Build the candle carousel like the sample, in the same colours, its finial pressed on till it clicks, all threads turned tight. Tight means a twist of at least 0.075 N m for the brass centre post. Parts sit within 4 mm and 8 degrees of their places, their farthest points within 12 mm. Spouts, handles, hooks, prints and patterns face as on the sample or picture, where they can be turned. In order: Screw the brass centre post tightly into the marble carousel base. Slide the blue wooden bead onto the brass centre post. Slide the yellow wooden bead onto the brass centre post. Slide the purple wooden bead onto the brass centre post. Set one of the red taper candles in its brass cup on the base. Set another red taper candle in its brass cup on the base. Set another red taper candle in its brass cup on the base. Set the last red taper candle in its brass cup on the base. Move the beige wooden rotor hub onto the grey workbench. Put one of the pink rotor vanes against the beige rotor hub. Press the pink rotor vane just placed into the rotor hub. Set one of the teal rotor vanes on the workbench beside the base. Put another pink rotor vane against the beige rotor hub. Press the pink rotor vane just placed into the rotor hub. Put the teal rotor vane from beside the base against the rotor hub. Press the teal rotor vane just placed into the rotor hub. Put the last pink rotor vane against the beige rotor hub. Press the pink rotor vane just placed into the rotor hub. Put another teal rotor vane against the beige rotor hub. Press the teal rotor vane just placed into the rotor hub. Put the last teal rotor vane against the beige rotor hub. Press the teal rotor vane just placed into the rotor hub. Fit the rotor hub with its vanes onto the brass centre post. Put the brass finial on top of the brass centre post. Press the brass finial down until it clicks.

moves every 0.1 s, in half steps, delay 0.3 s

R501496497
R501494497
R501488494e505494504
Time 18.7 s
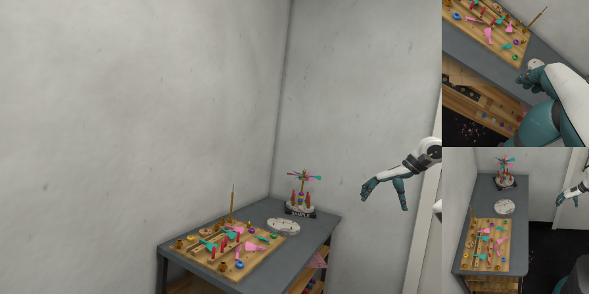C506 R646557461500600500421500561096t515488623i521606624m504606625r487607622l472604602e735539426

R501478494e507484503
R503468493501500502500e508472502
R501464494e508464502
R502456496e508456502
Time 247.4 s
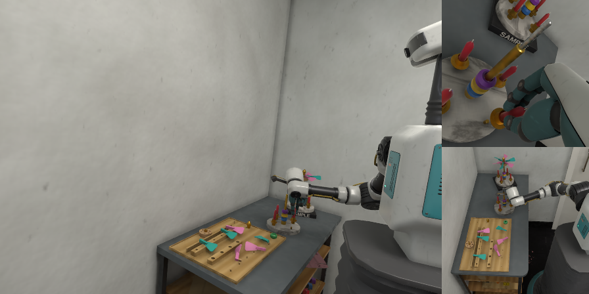C506 R602606557503600501551497586005t514536625i524553625m506558625r490543556l478541551e663563503

Rt500505499r500499502l501499502
R496498498t500506498i500499499
Rt500508497m500495497
Rr500500499l500501499
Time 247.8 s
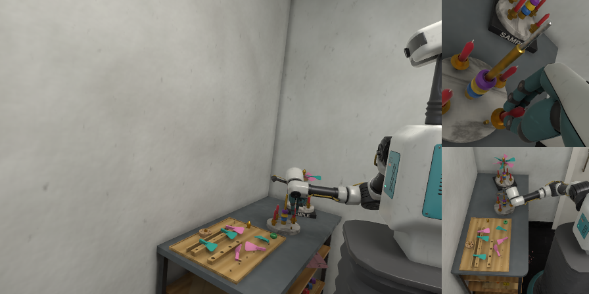C506 R602606557503600501551497586005t514535625i523553625m506558625r490543557l478541552e663563503

Rt500507498m500494497
hold
R499506498498500501500
R499522498499500506500
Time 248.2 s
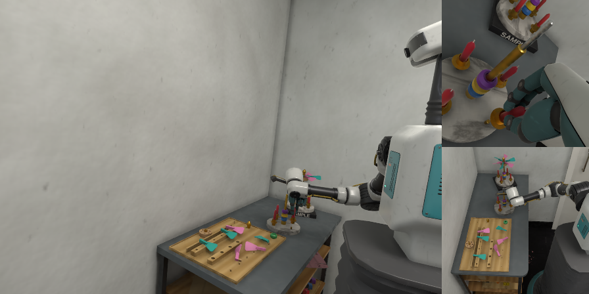C506 R602606557503600501551497586004t514536624i523553625m506558625r490542558l478541552e662564503

R499528498
R499518498t500508498i499498500r500501499
R497512499t501509497i499497499m500493497l500500499
R499516498t501510497
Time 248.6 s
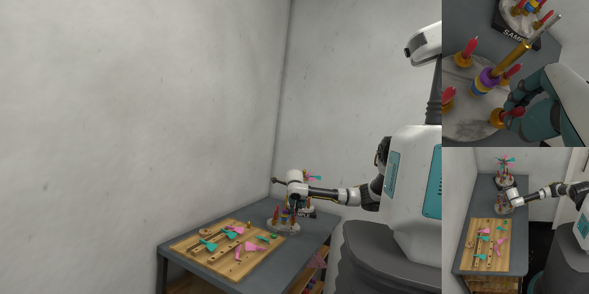C506 R602610557501600501551499586005t514536624i523553625m506558625r490542557l478541552e663564502

R498518497
hold
hold
hold
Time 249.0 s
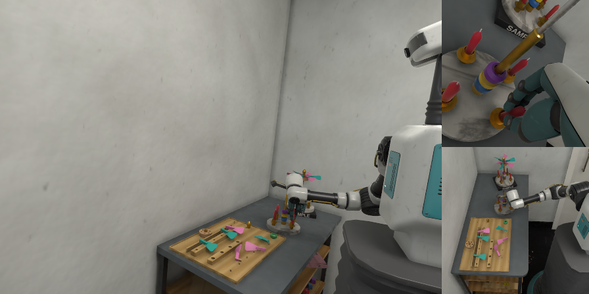C506 R602614557501600501551499586004t515536624i523553625m507558625r490543556l478541551e662568499

Rt500507498i500498499m499494498
Rt500503499i500499499m500498499
Rt500499500i500501500m500501500
R499498498t500497500i500503500m500503500
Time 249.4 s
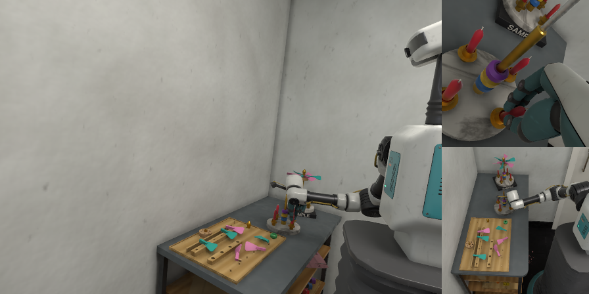C506 R601614557501600501551499586004t515536624i523553625m507558625r490543556l478541551e661569498

Rt500495500i500505500m500505500
Rt500493500i501511501m500507500r500499502l500500503
Rt500495500i500510501r500498506l500499503
Ri500506501m500501500r500499505l501498506
